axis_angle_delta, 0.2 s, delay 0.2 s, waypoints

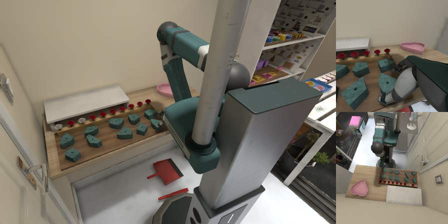R 383 109 63, 30 57 -77, 89 -47 0, 50, tips 16 2 124, 15 92 125, 6 44 74. Base. Camera -331 417 734, 70 -36 -61, -41 -91 6

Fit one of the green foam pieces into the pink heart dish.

position: 0.4 0.3 0.5; rotation: -0.72 0.24 0.65 26.1; gripper: 5.0; thumb: 0.0 0.0 0.0; index: 0.0 0.0 0.0; middle: 0.0 0.0 0.0
